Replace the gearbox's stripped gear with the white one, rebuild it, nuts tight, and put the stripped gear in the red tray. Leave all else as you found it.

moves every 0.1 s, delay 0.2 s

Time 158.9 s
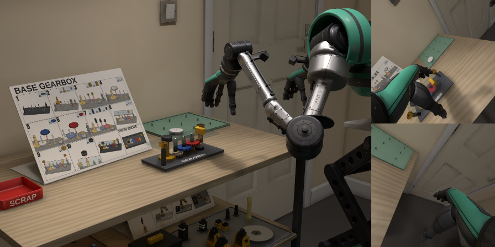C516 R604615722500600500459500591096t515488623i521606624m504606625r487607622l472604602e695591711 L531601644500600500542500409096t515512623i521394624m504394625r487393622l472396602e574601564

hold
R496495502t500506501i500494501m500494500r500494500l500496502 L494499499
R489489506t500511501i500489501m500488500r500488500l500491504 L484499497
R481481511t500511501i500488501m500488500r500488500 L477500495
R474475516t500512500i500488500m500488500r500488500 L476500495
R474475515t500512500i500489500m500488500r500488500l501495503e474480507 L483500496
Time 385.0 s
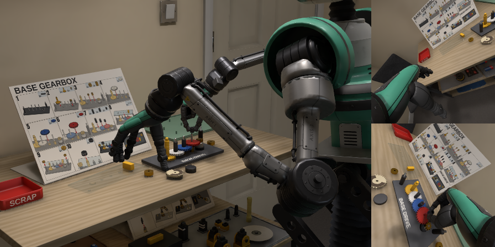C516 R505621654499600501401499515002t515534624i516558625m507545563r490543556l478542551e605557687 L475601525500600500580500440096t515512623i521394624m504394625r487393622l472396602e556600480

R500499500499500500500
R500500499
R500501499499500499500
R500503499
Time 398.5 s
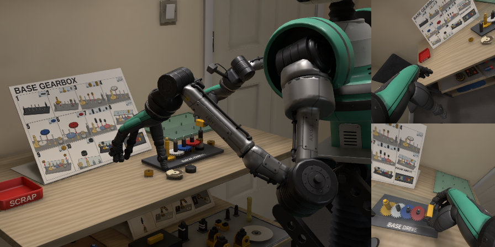C516 R514616659473595484447499585028t515526624i521571625m504566624r487565621l472566609e613562689 L475601525500600500580500440096t515512623i521394624m504394625r487393622l472396602e556600480

hold
R500501500
hold
hold
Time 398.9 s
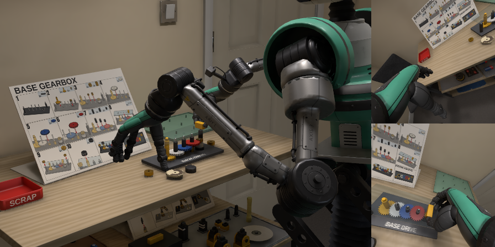C516 R514617659475596485447499585028t515526624i521571625m504566624r487565621l472566609e612563688 L475601525500600500580500440096t515512623i521394624m504394625r487393622l472396602e556600480

hold
R500499499500500501500
R500500499t503514497i500486497m500499500l500499500
R501502500
R501504500499500501500
R501505500
R500505500
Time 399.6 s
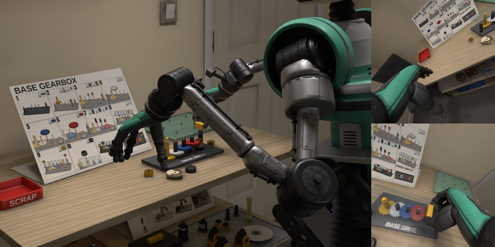C516 R514618659474595485447499585027t515526624i521571626m504565624r487565621l472565609e612563688 L475601525500600500580500440096t515512623i521394624m504394625r487393622l472396602e556600480

R500505501499500501500
R500505500
R501505500499501501500
R501504500
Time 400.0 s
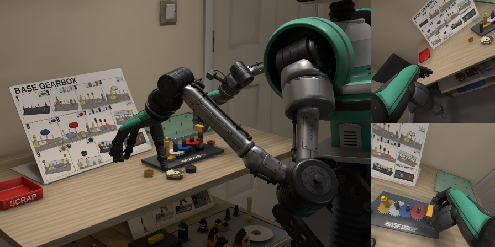C516 R514620659473595484447499585027t515526624i521571626m504565624r487565621l472565609e613565688 L475601525500600500580500440096t515512623i521394624m504394625r487393622l472396602e556600480

R500502500500500501500
hold
hold
R500500500t502511497i499489497
